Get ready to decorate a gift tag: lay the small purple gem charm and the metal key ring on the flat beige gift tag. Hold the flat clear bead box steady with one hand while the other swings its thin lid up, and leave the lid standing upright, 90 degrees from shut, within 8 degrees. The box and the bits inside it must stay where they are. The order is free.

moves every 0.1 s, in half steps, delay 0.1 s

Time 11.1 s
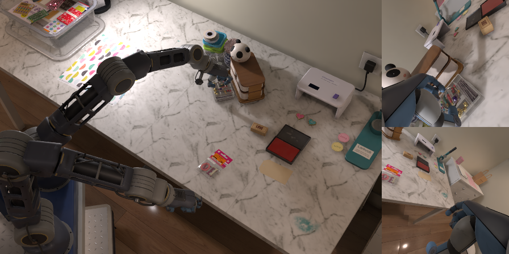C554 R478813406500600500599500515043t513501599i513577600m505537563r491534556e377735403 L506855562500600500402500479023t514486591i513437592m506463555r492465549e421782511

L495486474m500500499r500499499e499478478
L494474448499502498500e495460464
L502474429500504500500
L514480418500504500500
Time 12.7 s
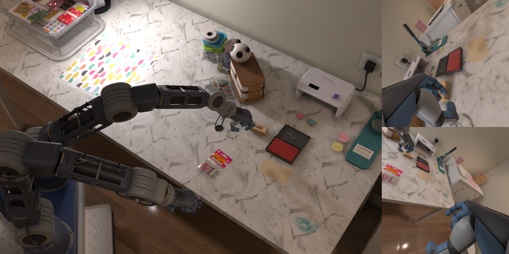C554 R478813406500600500599500515043t513501599i513577600m505537563r491534556e377735403 L525851504500600500401500488010t514478591i515447592m505464562r492466555e428775477

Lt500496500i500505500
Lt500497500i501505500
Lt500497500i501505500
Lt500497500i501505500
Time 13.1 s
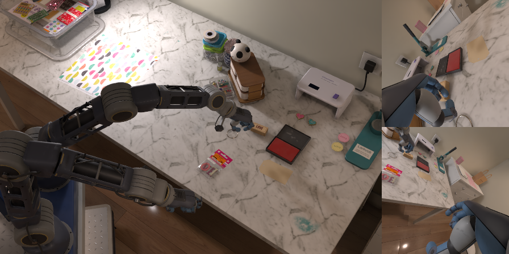C554 R478813406500600500599500515043t513501599i513577600m505537563r491534556e377735403 L525851504500600500401500488003t515473591i516453592m505463563r492466556e428775477

Lt500496500i500504500
Lt500496500
L496498501t500506500i498488500
L488502507t499517500i497475500
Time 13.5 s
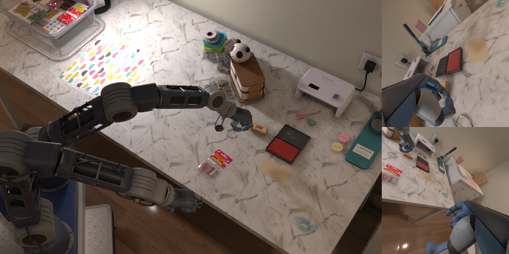C554 R478813406500600500599500515043t513501599i513577600m505537563r491534556e377735403 L525851504500600500401500488000t515469591i516457592m505463563r492466556e428775477

L481506514t498520502i497476501
L474510519i498484501
L474512519500502500500t499509500
L474516519t500504500
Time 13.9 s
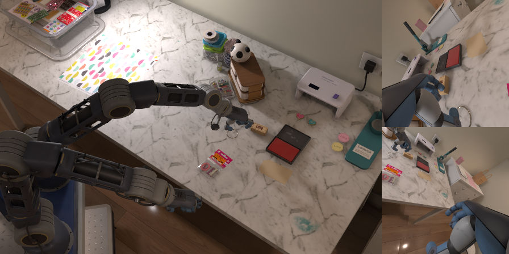C554 R478813406500600500599500515043t513501599i513577600m505537563r491534556e377735403 L521853507500600500401500488030t513489593i513430593m505463563r492466556e426773479

L475520516
L478524514t500501500
L484526512
L490528507502502499500
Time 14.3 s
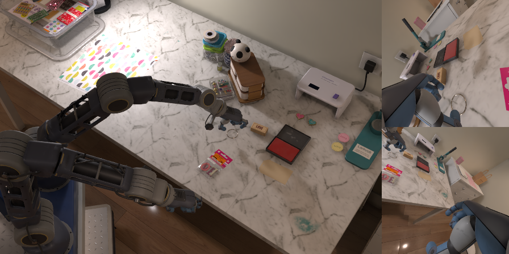C554 R478813406500600500599500515043t513501599i513577600m505537563r491534556e377735403 L517858510500600500401500489033t513492593i512429593m505463563r492466556e425772483

L494526502
L496526501
L497524500
L497520500
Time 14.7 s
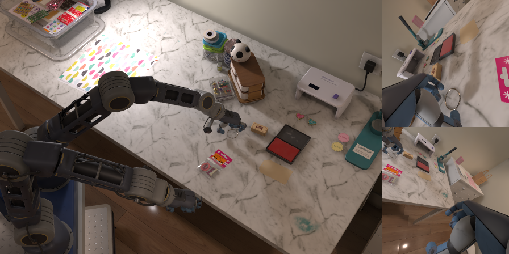C554 R478813406500600500599500515043t513501599i513577600m505537563r491534556e377735403 L516865511500600501401500490034t513492592i512429593m505463563r492466556e425774486

L498512501
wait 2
Lt500499499i500502498
Lt500494498i500504498
L499500498i501504499
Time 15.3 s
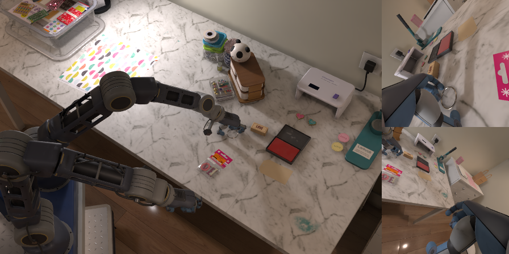C554 R478813406500600500599500515043t513501599i513577600m505537563r491534556e377735403 L516867511500600501401500490033t513492592i512430593m505463563r492466556e426775488

Li501505500
Lt501495500i501505500
Li501505500
Li500505500
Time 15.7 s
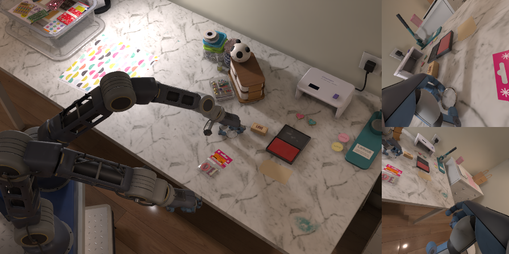C554 R478813406500600500599500515043t513501599i513577600m505537563r491534556e377735403 L516867511500600501401500490024t513486591i514436592m505463563r492466556e426775487

L498498501t500501499i500502499
Lt499498499i500504498m500500497r500500498
L498492501t499497499
L499484498t500496499m500500497r500500497
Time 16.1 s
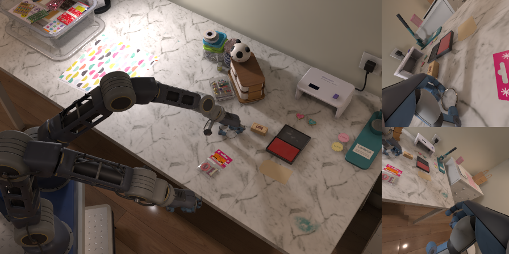C554 R478813406500600500599500515043t513501599i513577600m505537563r491534556e377735403 L516867511500600501401500490024t514487591i514438591m505463562r492466555e426775488

L499474498i501504499m500500497
L499466498r500500498
L498472501m500500497r500500498
L498486501
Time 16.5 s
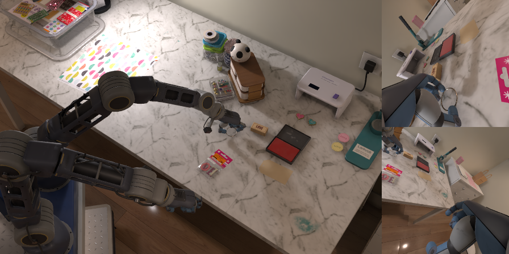C554 R478813406500600500599500515043t513501599i513577600m505537563r491534556e377735403 L516863511500600501401500490023t514486591i514437591m505463558r492466552e425773486

Lt499497499m500500497r500500498
hold
L499498498
Lr500499499
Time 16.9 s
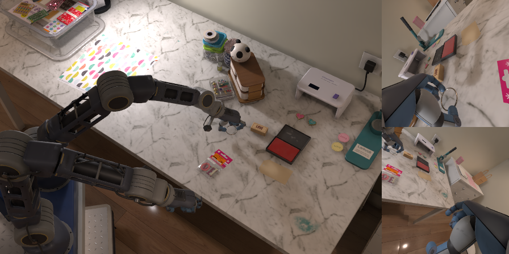C554 R478813406500600500599500515043t513501599i513577600m505537563r491534556e377735403 L516861511500600501401500490023t514486591i514437591m505463555r492466550e425773486

hold
L499498498
hold
L499498498
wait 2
L515490477
L533480453
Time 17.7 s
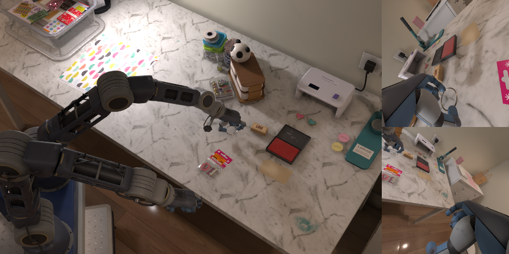C554 R478813406500600500599500515043t513501599i513577600m505537563r491534556e377735403 L516861511500600501401500490023t513486591i514437591m505463554r492465549e425773486

L545480437
L552486432
L559492422500502500500
L563498414
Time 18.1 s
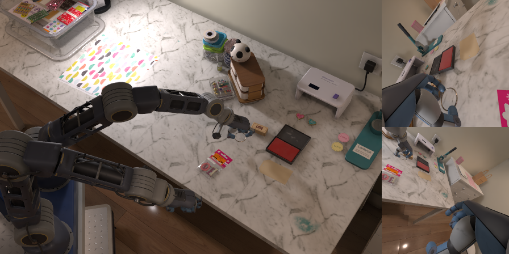C554 R478813406500600500599500515043t513501599i513577600m505537563r491534556e377735403 L525858499500600501401500490023t513486591i514437591m505463554r492465549e429777475

L567504413
L568510417
L562518432
L550520446
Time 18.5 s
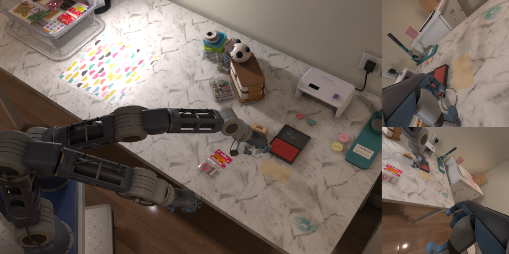C554 R478813406500600500599500515043t513501599i513577600m505537563r491534556e377735403 L539859481499600500400500491023t513486591i514437591m505463554r492465549e436791465

L535518464
L525516479
L511520492
L502522496499502498500
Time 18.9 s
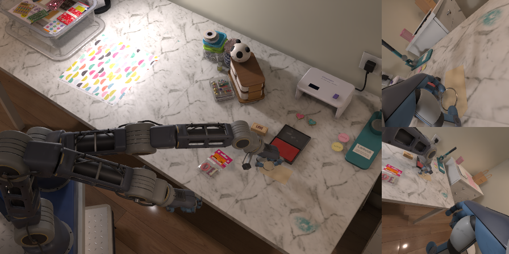C554 R478813406500600500599500515043t513501599i513577600m505537563r491534556e377735403 L548864472500600501400500491023t513486591i514437591m505463554r492465549e441808465

L497512500
L497504502t500498499i500504499r500499499
Lt500499500i500501500r500500499
Lt500501500i500499500r500501500
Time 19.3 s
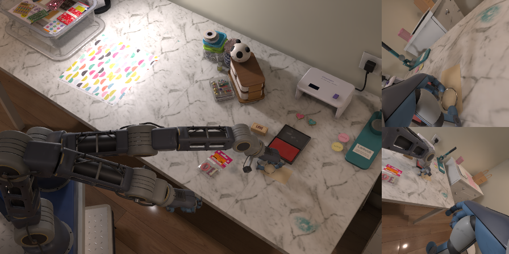C554 R478813406500600500599500515043t513501599i513577600m505537563r491534556e377735403 L548867472500600500400500492023t513486591i514437591m505463554r492465549e442810465

Lt499503500i500497500r500501501
Lt499505501i499495500r500500501
Lt499504500i499495500m500500503r500500503
Lt500502500m500500505r500500504
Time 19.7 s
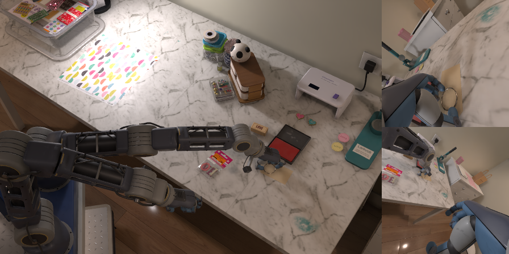C554 R478813406500600500599500515043t513501599i513577600m505537563r491534556e377735403 L548867472500600500400500492027t513488591i514434592m505463554r492466549e442810465

Lt499501500m500500505r500501504
Lt500501500m500500504
Lr500500502
Lt501500500
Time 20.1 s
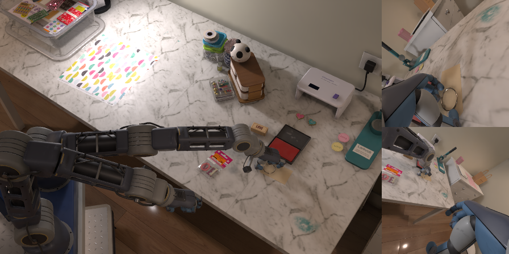C554 R478813406500600500599500515043t513501599i513577600m505537563r491534556e377735403 L548867472500600500400500492031t512491591i513431591m505463560r492466553e442810465

hold
hold
L499494498
L499482498
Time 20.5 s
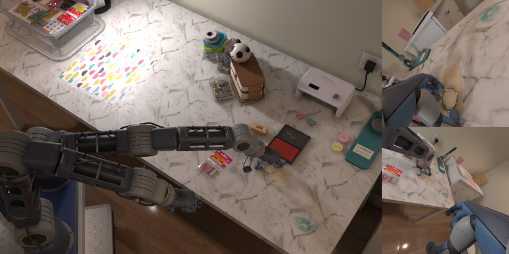C554 R478813406500600500599500515043t513501599i513577600m505537563r491534556e377735403 L548867472500600500400500492031t513491591i513431591m505463561r492466555e442810465

L495468504t500497500i500505500m500500502r500500501
L480456517t500496500
L461452531i500505500m500500501
L450452547t500497500i500501500
